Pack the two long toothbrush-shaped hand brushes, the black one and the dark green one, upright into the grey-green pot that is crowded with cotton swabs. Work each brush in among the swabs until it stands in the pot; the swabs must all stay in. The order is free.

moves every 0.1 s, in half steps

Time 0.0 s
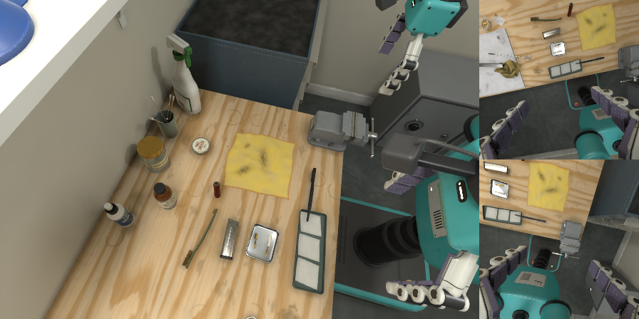C561 R582589354500600500527500596116e687505344 L554578267500600500527500596116e660505258

R502498501 L502496501
R503502499 L503502499
R503514499e497518501 L503514499e497518501
R503532499e497536501 L503534499e497536501
R502552501e496552500 L502552501e497552501
R502562501e496554500 L502562501e496554500
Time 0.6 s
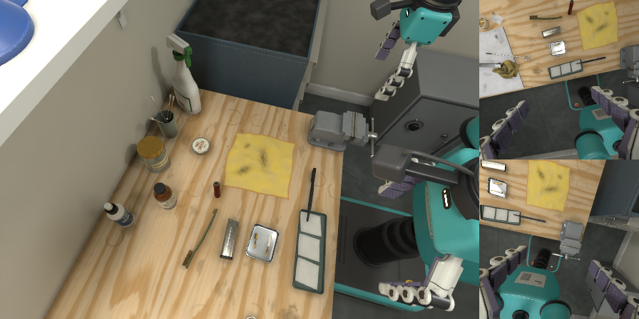C561 R582594354500600500527500596116e686510344 L554584267500600500527500596116e660510258

R502558501e496552500 L504556502e497552501
R502552501e497550501 L504552502e497552501
R503546499e498552499 L504546500e498552499
R504544500e500552500 L503544499e497552501
R502534501e502550501 L503534499e498550499
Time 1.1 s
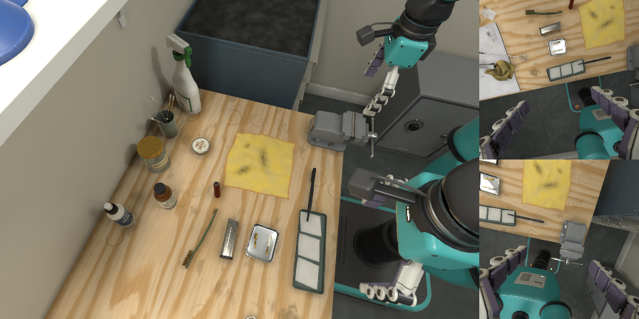C561 R582607354500600500527500596116e686521344 L554596267500600500527500596116e660521258

R502518501
L502504501
hold
hold
hold
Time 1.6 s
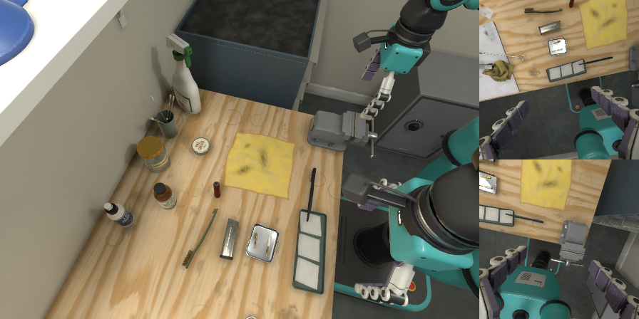C561 R582609354500600500527500596116e687525344 L554598267500600500527500596116e660525258

hold
L493504501500494500497
L482514501500488500487
L460530502500478500500
L440544502501468498480
L424554503501460498500
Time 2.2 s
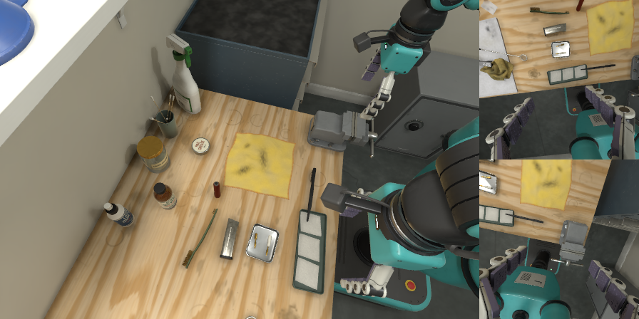C561 R582609354500600500527500596116e687525344 L548603267501600500516500599093e653525259

L417560504501456498489
L415562504500456500500
L415564504500454500488
L415562504502454501500
L414562505503454499489
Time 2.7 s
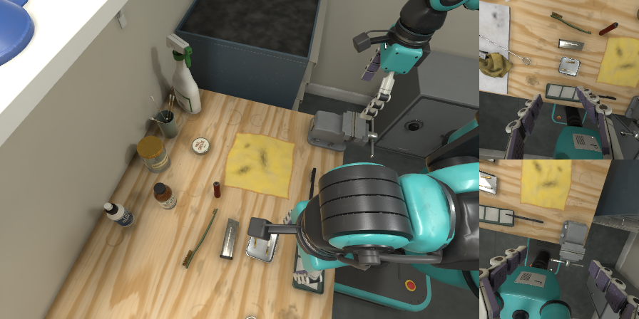C561 R582609354500600500527500596116e687525344 L529617268502600501482499598071e632531260

L414562505503454499500
L414564505501454498489
L415564504500454500500
L415562504500454500491
L415562504500454500500
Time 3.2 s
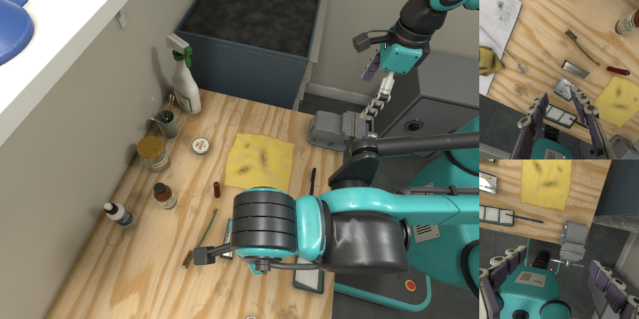C561 R582609354500600500527500596116e687525344 L510631269503600503450499587042e612542261

L413562503500454500496
L412562505500454500500
L412562505502454501500
L414562505502454501500
L417564504502454501500
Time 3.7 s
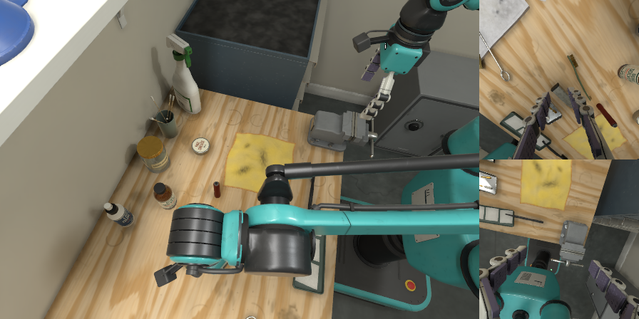C561 R582609354500600500527500596116e687525344 L491645270503600504424500564038e594559262

L420560503501456498500
L424556503500460500500
L439542503500468500500
L459530504501478503500
L479514502501488503500
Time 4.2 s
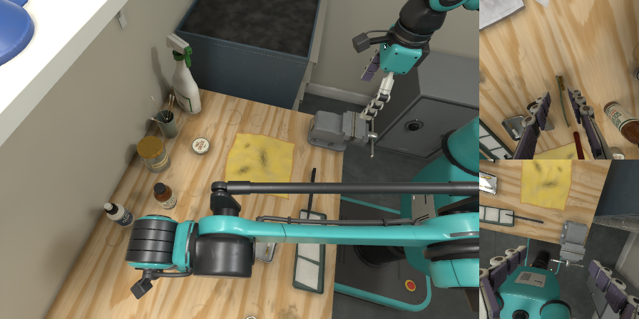C561 R582609354500600500527500596116e687525344 L476657270503600506409501541038e581582262

hold
hold
L502496501500500500500
hold
hold
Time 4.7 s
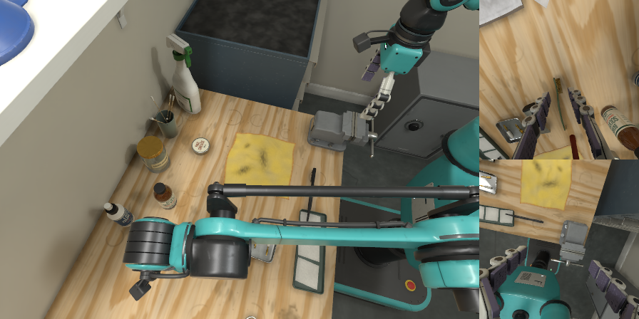C561 R582609354500600500527500596116e687525344 L475658270503600506408500539038e580584262

L504496502
hold
L504504502
L504514502
L504532502
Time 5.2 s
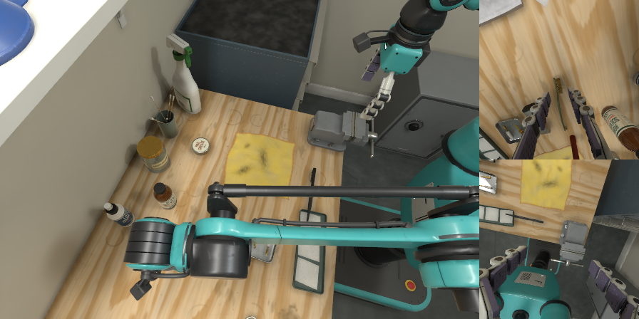C561 R582609354500600500527500596116e687525344 L475659271503600506408500539038e580584262

L504542502
L504544502
L504538502
L504526500
L504514500
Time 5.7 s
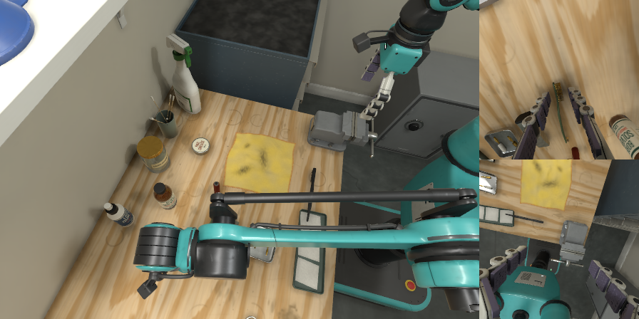C561 R582609354500600500527500596116e687525344 L475668271503600506408500539038e579587262

hold
L502500501
hold
L502498501499502502462
hold
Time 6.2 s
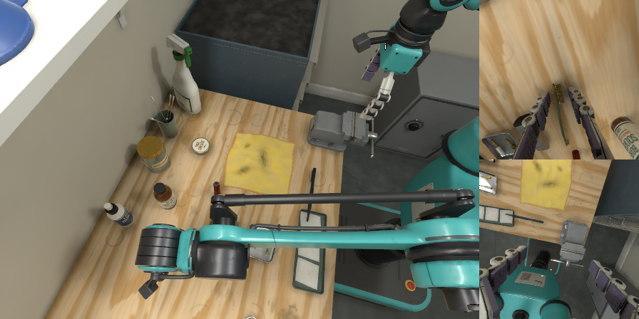C561 R582609354500600500527500596116e687525344 L475669271503600506408500539038e579587262

hold
L502494501500500500500
hold
hold
L504490502
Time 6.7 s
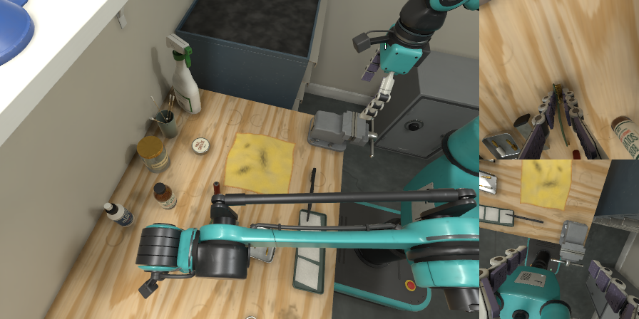C561 R582609354500600500527500596116e687525344 L475669271502600506408500540014e579587262

L504480502
L504462502
L503442499
L503434499
L503442499
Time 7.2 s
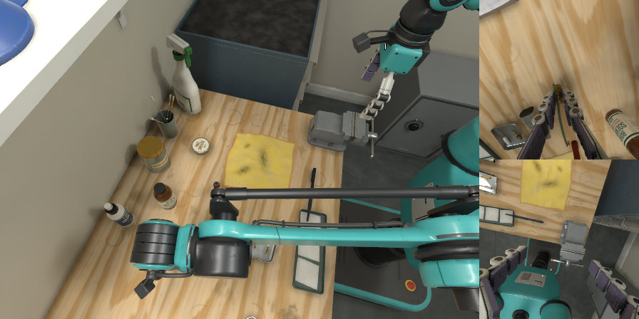C561 R582609354500600500527500596116e687525344 L475661271503600506408500540014e580584262

L502460501
L502478501
hold
hold
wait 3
L504492502
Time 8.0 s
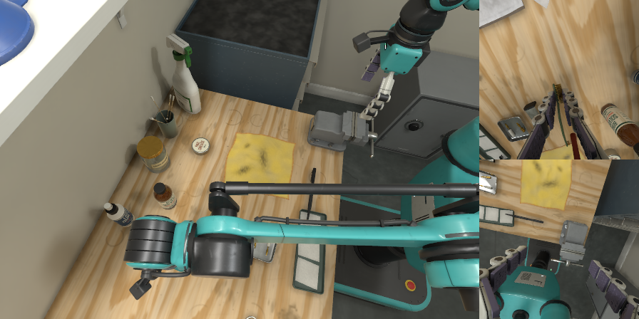C561 R582609354500600500527500596116e687525344 L475657271502600506408500540014e581583262

hold
hold
hold
hold
L506486505500502504500
L510470513499506508500
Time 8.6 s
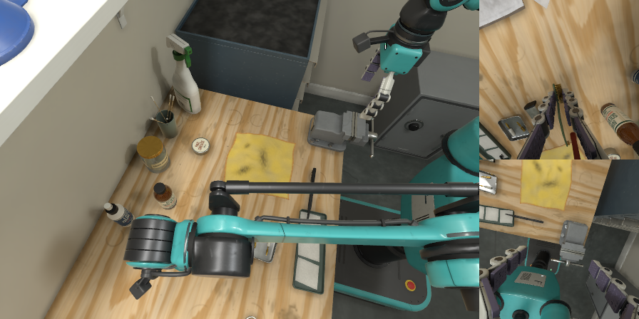C561 R582609354500600500527500596116e687525344 L475656271502600506408500540014e581581262

L513446525497514516500
L517424536496520523500
L519408546496524529500
L520402553496528533500
L517404556495528535500
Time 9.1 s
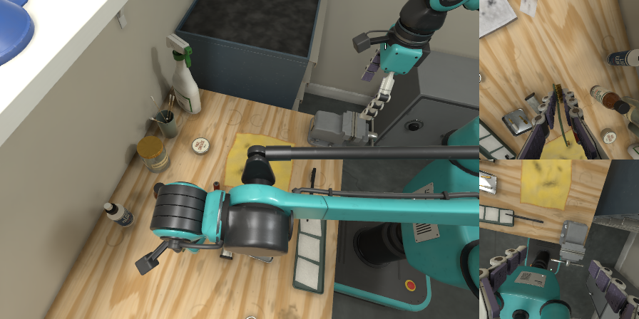C561 R582609354501600500527500596116e687525344 L478641278486599504416486552014e592561265

L512410556495530535500
L508416556495528535500
L505422557495530535500
L504426559497530536500
L502430560497530536500
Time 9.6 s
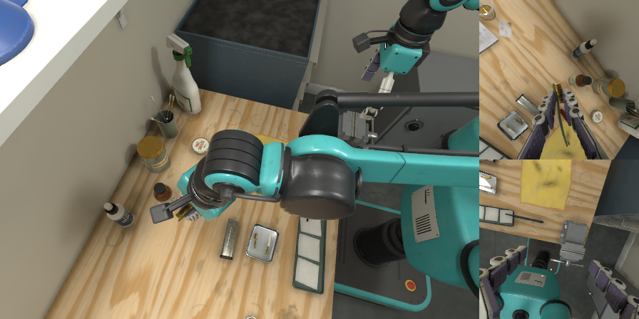C561 R582609354501600500527500596116e687525344 L480624291462592506436469570014e607546268

L499434561497528536500
L496436562495528535500
L494440563495528535500
L492444562495530535500
L492448562495530535500
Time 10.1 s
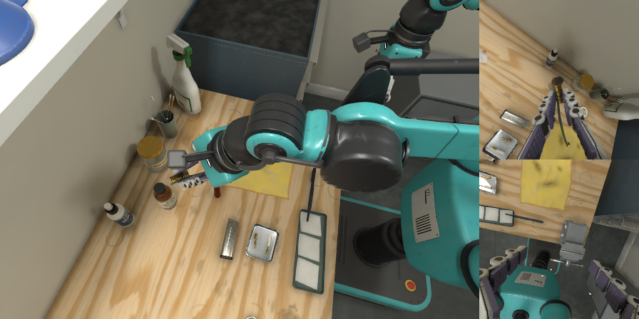C561 R582609354500600500527500596116e687525344 L478610305440579515465458583014e618538270

L490450561495530535500
L488452565497530536500
L486456566497528536500
L484460565497528536500
L484462565495528535500
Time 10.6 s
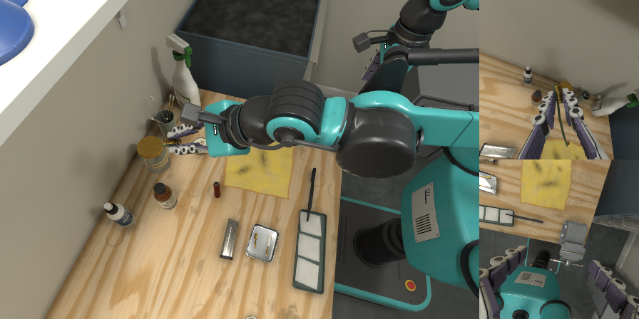C561 R582609354500600500527500596116e687525344 L475602318427564526492455589014e621537271

L481466566495530535500
L479468567496530533500
L477472566498530534500
L476476568497530536500
L475480570497530536500
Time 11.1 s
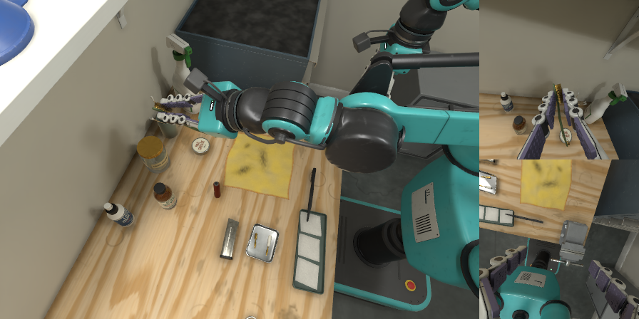C561 R582609354500600500527500596116e687525344 L470596332421545541522460589014e618539273

L473482569495530535500
L471486570495530535500
L469490569495530535500
L466496570497530536500
L464500571497528536500
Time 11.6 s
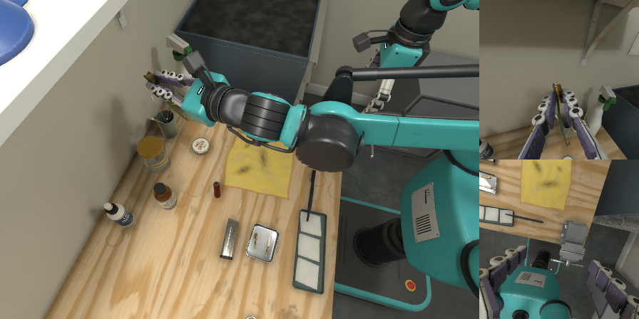C561 R582609354500600500527500596116e687525344 L463594348422527557550472582014e609546277

L459506572497530536500
L456514574495530535500
L455518572496528533500
L457520566497526531500
L467516553497522525500
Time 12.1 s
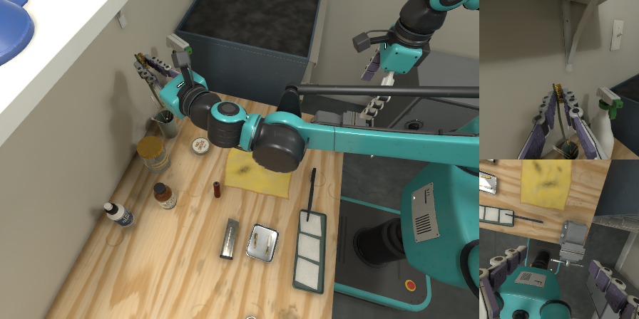C561 R582609354500600500527500596116e687525344 L454598363431510571571490570014e595563283

L477510536499516517500
L489504519
L499500506500504504500
L502498501
hold
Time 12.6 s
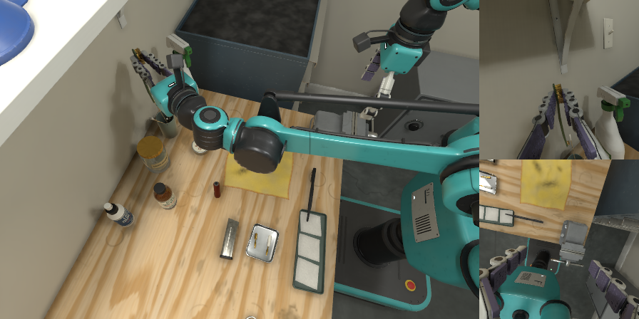C561 R582609354500600500527500596116e687525344 L451599368435505576576496565014e590572284

hold
hold
L503496499
hold
L503496497
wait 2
L503504499
L503516499
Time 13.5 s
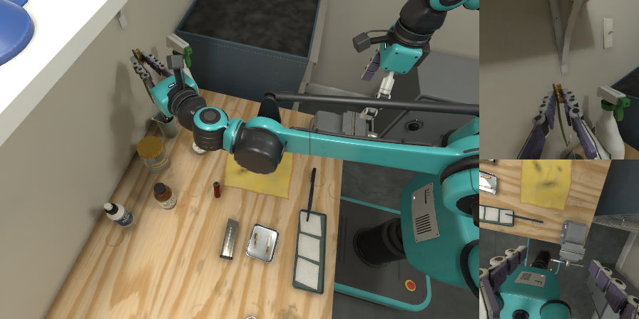C561 R582609354500600500527500596116e687525344 L451600368435506576576496565014e590572284

L501538498
L501554498
L501562498
L501562498498500499500
L501556498
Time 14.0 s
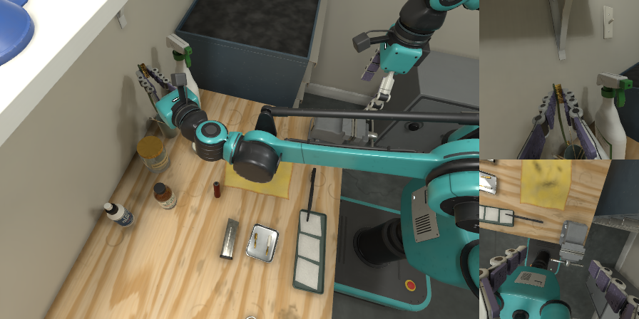C561 R582609354500600500527500596116e687525344 L450611368435505576576496565014e588577285

L503550499
L503544499
L502540501
L502536501
L504534502
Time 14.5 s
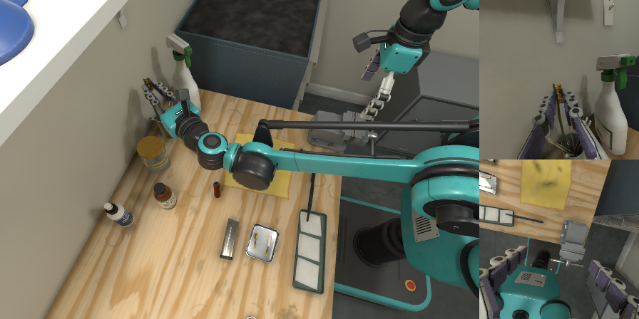C561 R582609354500600500527500596116e687525344 L450622368435506576576497565014e585582286

L504532500
L504532500
L503530499
L502530501
L500528500
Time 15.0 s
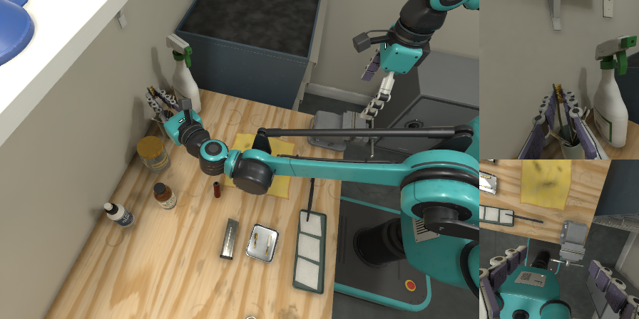C561 R582609354500600500527500596116e687525344 L450629368435506576576497565014e584586286

L500526500501500498500
L496524498501500492500
L495520498501498487500
L493514497501498487500
L496508498502500490500
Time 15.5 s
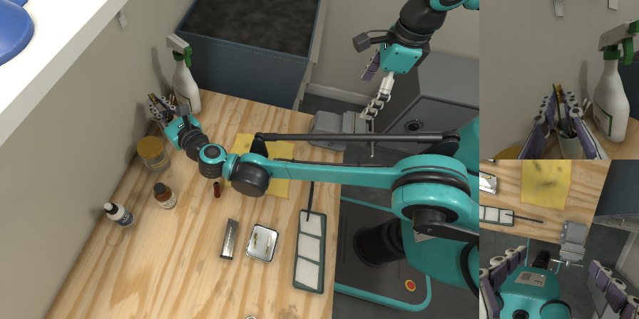C561 R582609354500600500527500596116e687525344 L449635368435509576575492565014e583590287

L498502499
hold
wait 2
L503496499500500500514
hold
hold
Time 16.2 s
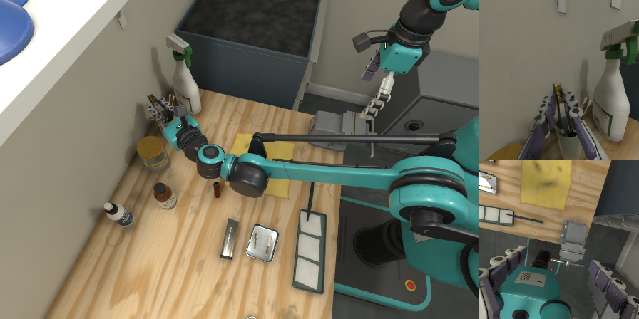C561 R582609354500600500527500596116e687525344 L449636368436510576575489565015e583591286

hold
hold
hold
L505494494
L512490488
L523486473
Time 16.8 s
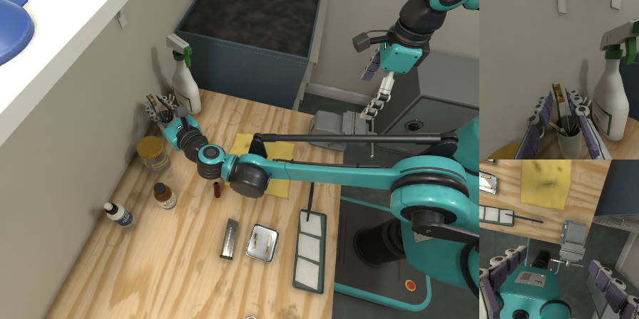C561 R582609354500600500527500596116e687525344 L449635367436510576575489565029e583590286

L536480459
L542476446500500500503
L540472439
L528470432500500500514
L508468423
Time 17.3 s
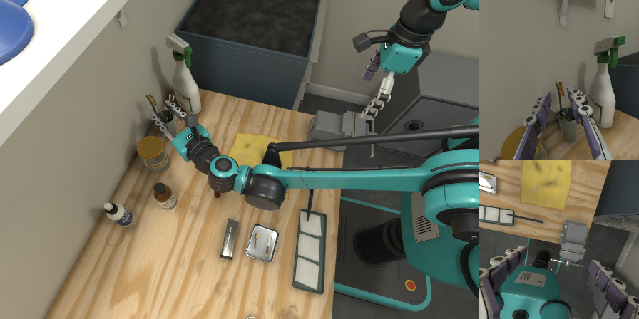C561 R583609354500600500527500596116e687525344 L457631356435510576575489565042e586577281

L493466413500500500514
L482464409
L476464406500500500513
L476464406
L475464408500500500504
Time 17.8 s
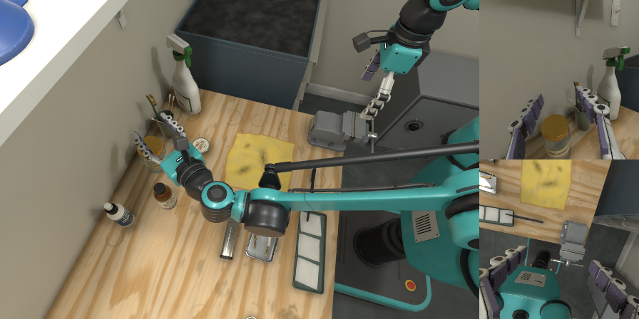C561 R582609354500600500527500596116e687525344 L453625337435510576575489565067e587572272

L477464409
L480468419
L483474435
L490482458
hold
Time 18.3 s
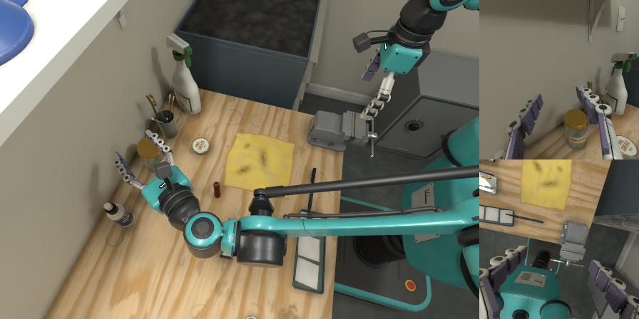C561 R582609354500600500527500596116e687525344 L449619321436510576575489565070e586571264

hold
hold
hold
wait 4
R501502498500504500497
R500510496498512499487 L502496501
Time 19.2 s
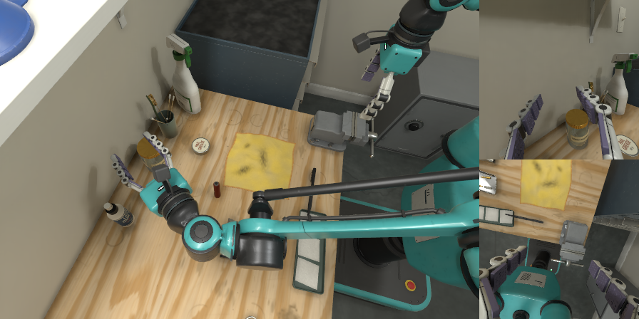C561 R582610354500600500528500596116e687525344 L449619320435510576575489565070e586571264

R496520489496522498500
R491530485493532497478
R488538482493538497500
R487544479491544496489 L502496501
R487546479491544496500
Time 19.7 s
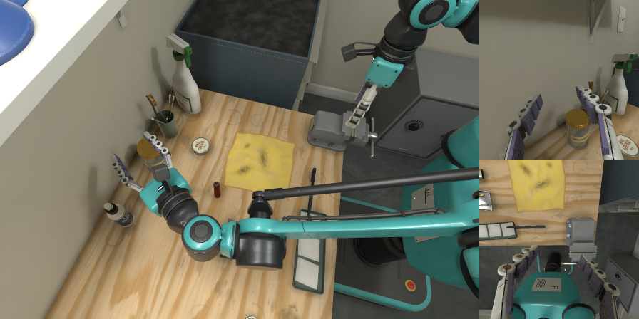C561 R580618350502600495551503586082e682525344 L448619320435510576575489565070e586571264

R487546479491546496488
R487544479491546496500
R488544477491546496489
R488544477491544496500
R487546479491544496489
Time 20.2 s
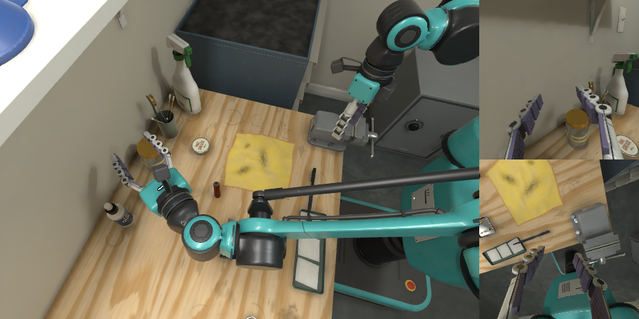C561 R577628346503599488577506563058e674526345 L448619320435510576575489565070e586571264

R487546479491546496500
R487546479491546496490
R487544479491546496500
R486544478491546496492
R486544478491546496500
